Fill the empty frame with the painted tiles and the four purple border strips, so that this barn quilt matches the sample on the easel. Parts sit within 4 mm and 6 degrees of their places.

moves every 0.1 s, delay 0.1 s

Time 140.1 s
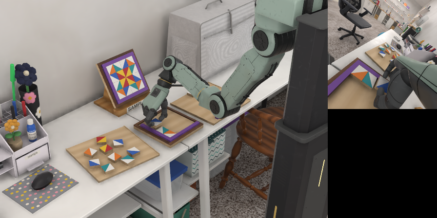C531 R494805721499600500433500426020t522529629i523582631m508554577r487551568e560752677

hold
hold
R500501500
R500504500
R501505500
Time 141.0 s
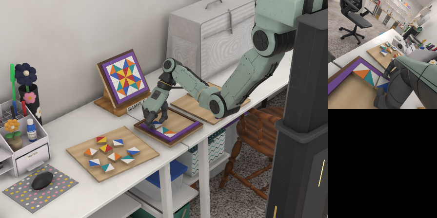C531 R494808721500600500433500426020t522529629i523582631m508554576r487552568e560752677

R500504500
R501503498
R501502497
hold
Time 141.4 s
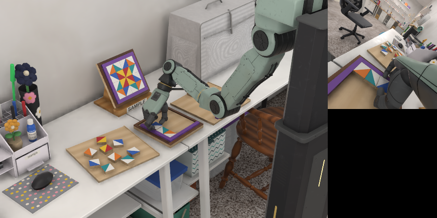C531 R494809721500600500433500426020t522529629i523582630m508554576r487552568e560752677

hold
R500500500
hold
hold
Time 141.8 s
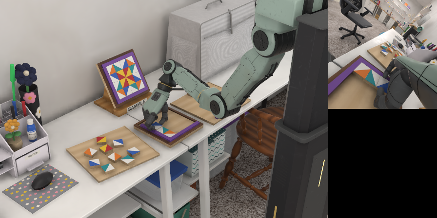C531 R494809721500600500433500426020t522529629i523582630m508554576r487552568e560752677

hold
Rt500504498
Rt500502499i500498499
Rt500499500i500500501
Ri500501500
Rt500499500
Rt500499500i500502500
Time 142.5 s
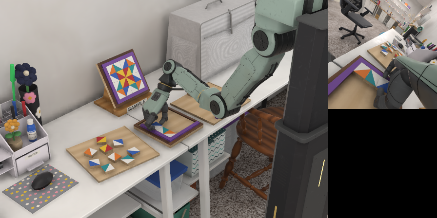C531 R494809721500600500433500426021t522528629i523582630m508554576r487552568e560752677

Rt500498500i500503500
Rt500497500i499505500
Rt500497500i499505500
Ri499504500
hold
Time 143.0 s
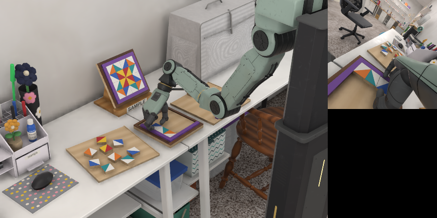C531 R494809721500600500433500426026t522525629i522587630m508554576r487552568e560752677

R500498500i500502501
R500494499i500501501
R499491498i500499500m500499504r500498504
R498489496m500500507r500499506
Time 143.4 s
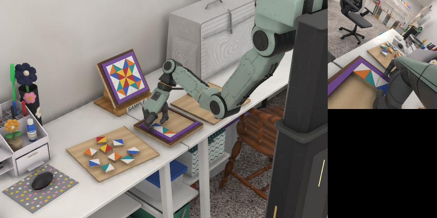C531 R494807721500600500433500426028t522524629i522589631m508554576r487552568e560752676

R492489491m500500507r500499506
R486491483t500501500i500499500m500500507r500499506
R478494473500499500500m500499506r500498505
R470497463m500499505r500498505
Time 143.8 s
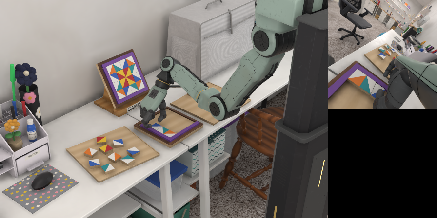C531 R490803715500600500433500426027t522525629i522588630m508553585r487550576e558753673

R466498457500498500500
R464499455
R463501454499498500500
R463503454
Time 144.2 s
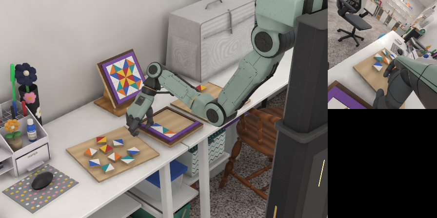C531 R477802698501600501435501424026t522525629i522588630m508552589r487548580e555754667

R463505456500499501500
R465508457500498501500
R470509463
R476509471
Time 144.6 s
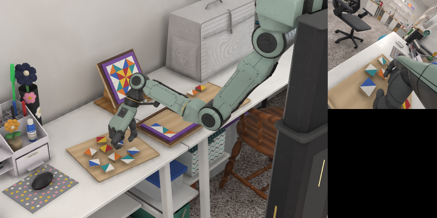C531 R461805678501600501437501422026t522525629i522588630m508552589r487548580e548754660

R484507482
R492505491
R497503497
hold
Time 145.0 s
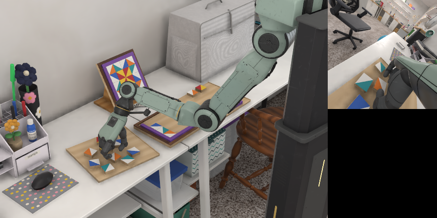C531 R454808669501600501438501422026t522525629i522588630m508552589r487548580e545753657

R500501500500499501500
hold
hold
hold
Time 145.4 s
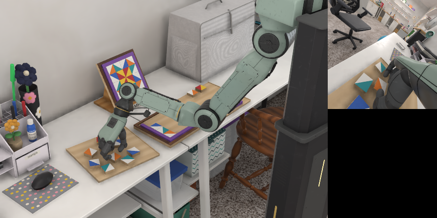C531 R453808669500600500438500421026t522525629i522588630m508552589r487548580e545753657

R501504500
R501508500
R500509500
R500508501500499500500
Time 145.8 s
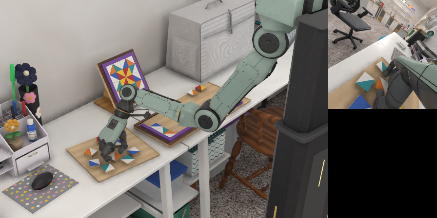C531 R454811669500600500438500421026t522525629i522588630m508552589r487548580e545753657

hold
R500501500
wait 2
Rt500502500i500498500
Rt500505500i501495500
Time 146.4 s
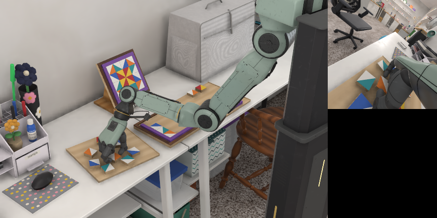C531 R454812669500600500439500421025t522526629i522587630m508552589r487548580e545753657

hold
Rt500504500i501495500
Rt500498500i500499500
Rt500500499i500498499m500500499r500500498
R500499500t500502498i500497498m500500496r500500496
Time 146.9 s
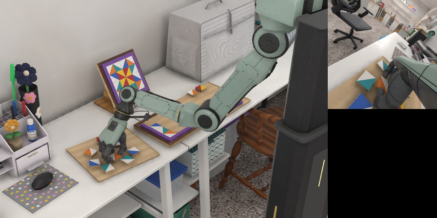C531 R454812669500600500439500421021t522528629i523583631m508552589r487548580e545753657

R500494500t500504499i500496499
R500487500m500500496r500500496
R501480502t501504499i501495499m500500496r500500497
R503477506t501505499m500500496r500500497
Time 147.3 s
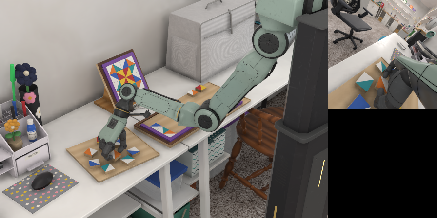C531 R454807669500600501439500421019t522529629i523582630m508552584r487548574e545753657

R508479515499501500500m500500496r500501497
R514484524
R521489536500501500500t500505498m500500496r500501497
R526493545500502499500
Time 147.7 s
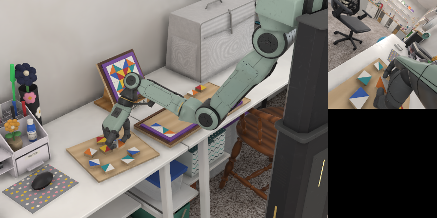C531 R458800677499600500438499421019t523529629i523582630m508552580r487549571e546753660

R529497550500502499500m500501497r500501497
R530500553500502499500
R530502554500502500500
R530504553501502500500m500501499r500502499
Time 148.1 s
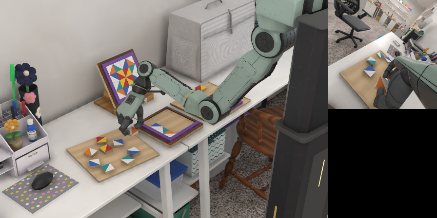C531 R472799703499600499435499424020t523529629i523582631m508553576r487550568e551751671

R529507551501502499500
R527508548
R522509539500501499500
R517509529
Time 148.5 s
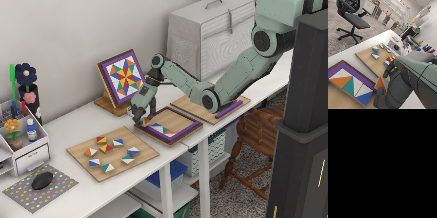C531 R484803723500600499433499425020t523529629i523582631m508554575r487552567e553746682

R510507517501501500500
R504504508
R501502503
hold
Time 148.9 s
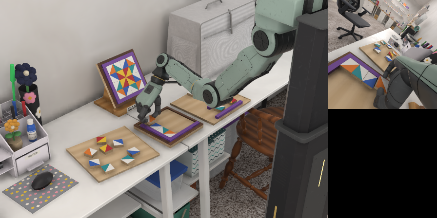C531 R487805728500600500433499426020t523529629i523582631m508554575r487552567e553745685

hold
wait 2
R500501500
R500503500500499500500
R499504500
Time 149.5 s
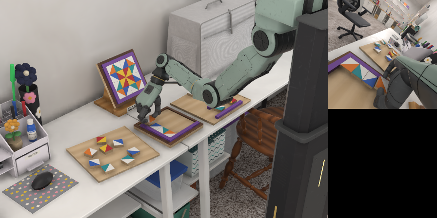C531 R487806728500600500433500426020t523529629i523582631m508554575r487552567e553745685

R499505499
R500506499
R501506500
R501505500
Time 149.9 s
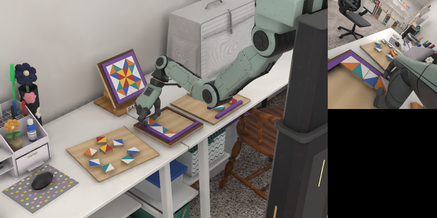C531 R486808728500600500433500425020t523529629i523582631m508554575r487552567e553745685

R500504499
R500503498
R501502497
hold
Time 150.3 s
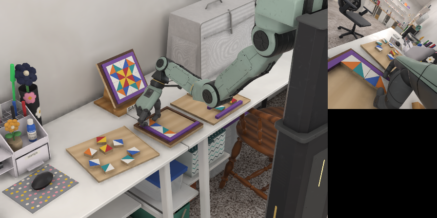C531 R487809728500600500433500425020t523529629i523582630m508554575r487552567e553745685

hold
R500500500
hold
hold
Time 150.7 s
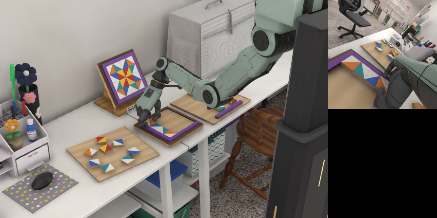C531 R487809728500600500433499425020t523529629i523582630m508554575r487552567e553745685

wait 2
Rt500502499i500498499
Rt500499500i500500501
Ri500501500
Rt500499500
Rt500499500i500502500
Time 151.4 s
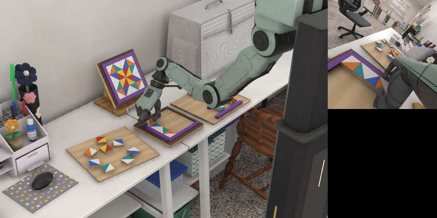C531 R487809728500600500433500425021t523528629i523583630m508554575r487552567e553745685

Rt500498500i500503500
Rt500497500i499505500
Rt500497500i499505500
Ri499504500
hold
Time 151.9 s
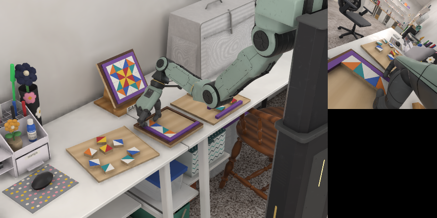C531 R487809728500600500433500425027t522525629i522587630m508554575r487552567e553745685

R500498500
R500494499i500501501
R499490498i500499501m500499505r500498504
R497488497i500499500m500498508r500498506
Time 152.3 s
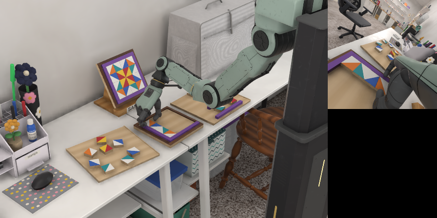C531 R487808727500600500433500425028t522524629i522589630m508554575r487552567e553745684

R492489490500502500500t500501500i500498500m500498509r500499506
R485490481500505500500m500500507r500499507
R477493469500508499500m500501506r500499506
R468496460500510500500r500498505
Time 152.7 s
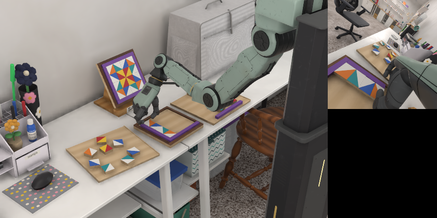C531 R483803723500600500431500428026t522525629i522587631m508552585r487550575e553747681

R463499453500511500500
R462500450500512500500
R461500449500513501500
R460500449500513501500
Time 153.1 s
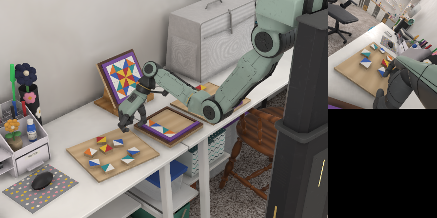C531 R466802700501600500418501443026t522525629i522587631m508553589r487548580e552754665

R460501448500513501500
R460503448500513501500
R461506450500512501500m500500501
R462508453500512501500
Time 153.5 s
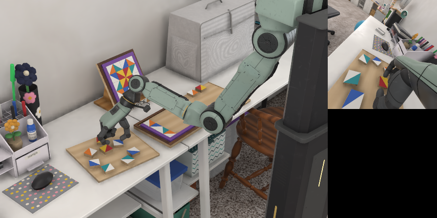C531 R448803677501600500408501460026t522525629i522587631m508553589r487548580e549755654

R467509459500510502500
R475509468500508502500
R484508479500506501500
R491507490
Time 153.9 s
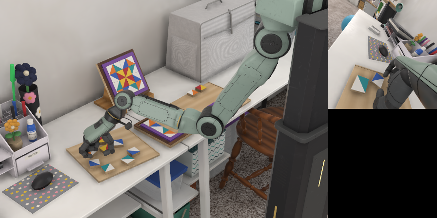C531 R437806661501600500404501472026t522525629i522587631m508553590r487548580e546755649

R496504496
hold
hold
hold
hold
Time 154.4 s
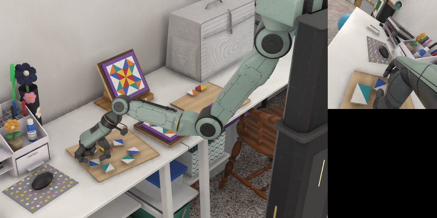C531 R434808658500600500403500475026t522525629i522587631m508553590r487548580e544755647

R501505501
R501509501
R501509500
R500507500
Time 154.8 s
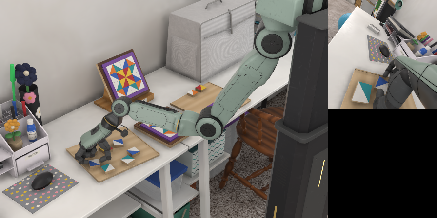C531 R434811659500600500403500475026t522525629i522587631m508553590r487548580e545755647

R500504500
hold
R500500500
hold
Rt500502500i500498500
Rt500505500i501495500
Ri501495500
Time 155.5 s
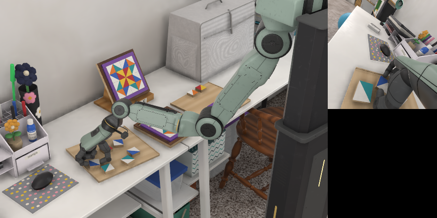C531 R434812659500600500403500475024t522526629i522586631m508553590r487548580e545755647

Rt500504500i501495500
Rt500499499i500499499
Rt500501498i500497498m500500498r500501499
R500499500t500502498i500497498m500499496r500500496
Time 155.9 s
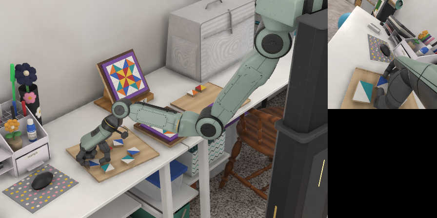C531 R434812659500600500403500475020t522528629i523583630m508553590r487548580e545755647

R500494500t500503499i500497499
R500487500t500504499i500495499m500500496r500500496
R502480502500501500500i501495499m500500496r500500497
R506476504500502500500m500500496r500500497
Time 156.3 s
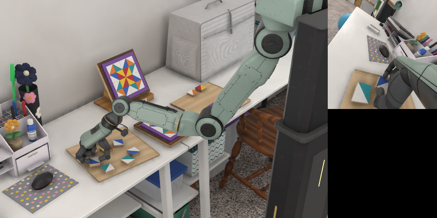C531 R434808659500600500403500475019t522529629i523583630m508552585r487548575e545755647

R514479510500505500500m500500496r500501497
R524483517499509500500m500500496r500501497
R535489524499512500500
R544493530500515499500m500500497r500501497
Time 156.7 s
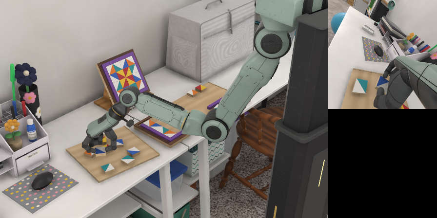C531 R442799664499600500401499485019t522529629i523583631m508552580r487549571e550757647

R550497534500517499500
R552500536500518499500m500501498
R552501536500518499500m500501498r500502499
R553501537501519499500
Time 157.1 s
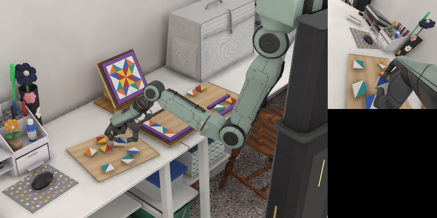C531 R467798682499600499401499514020t522529629i523583631m508553576r487551568e571764644

R553501537501519499500
R553501536500519499500
R553503536500518499500
R552506536501518499500
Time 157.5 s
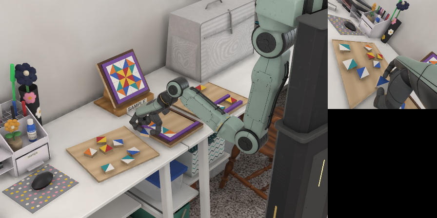C531 R487798696499600499408499539020t522529629i523583631m508553576r487552568e582765640

R551508536501518499500
R547510533500517499500
R538511527500514499500
R529510520501510498500
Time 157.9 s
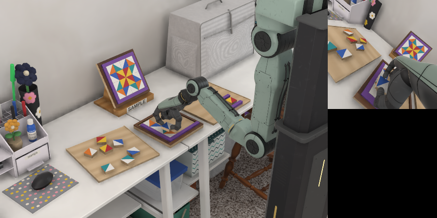C531 R508802711499600499421500561020t522529629i523583631m508553576r487552568e589766634

R518508513501506498500
R508506506501503499500
R503504502
hold
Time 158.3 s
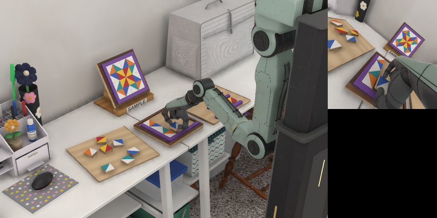C531 R515805715500600500426500567020t522529629i523583631m508553576r487552568e591766632

hold
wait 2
R500501500
R500503500
R500505499
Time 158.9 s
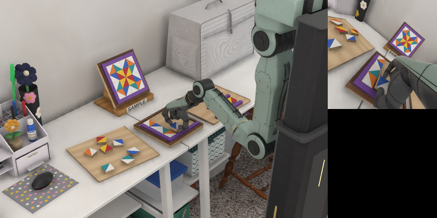C531 R515805716500600500426500567020t522529629i523583631m508553576r487552568e591766632

R500505499
R500505500
R500505500
R500506500
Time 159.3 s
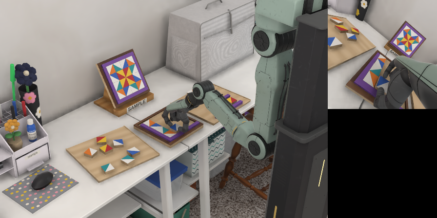C531 R515808715500600500426500567020t522529629i523583631m508553576r487552568e592766631

R500506500
R500504499
R500502497
R499502497
